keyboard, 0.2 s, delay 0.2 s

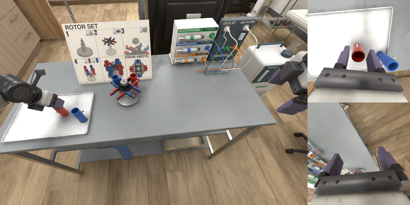R 355 295 232, -1 100 1, -24 1 -97, 94. L -435 491 335, 5 95 32, 99 0 -16, 47. Base. Camera 586, 0 82 57, 100 0 0

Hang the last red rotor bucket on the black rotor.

-
